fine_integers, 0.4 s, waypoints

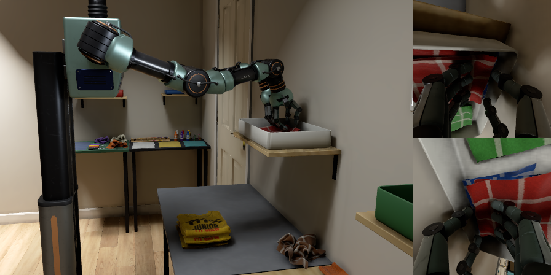R 763 -44 1212, 41 13 -90, -91 14 -39, 30, tips 0 -24 146, 12 23 147, -12 23 147. L 763 28 1212, 41 -12 -90, 91 14 39, 31, tips 0 25 145, 12 -23 147, -12 -23 146. Base. Camera 172 -1370 1413, 19 97 -18, 98 -19 1
76336,-4422,121207,-18193,20322,-2508,3040,0,-2446,14576,1152,2308,14683,-1151,2301,14708,76294,2822,121172,18203,20322,2588,3075,0,2467,14539,1151,-2315,14655,-1151,-2321,14649,0,0,0

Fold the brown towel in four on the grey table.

74854,-5152,125725,-18640,20834,-1826,3045,0,-2430,14571,1152,2324,14690,-1152,2313,14722,74866,3469,125799,18589,20870,1860,3074,0,2474,14556,1151,-2334,14652,-1152,-2394,14701,-4,0,0
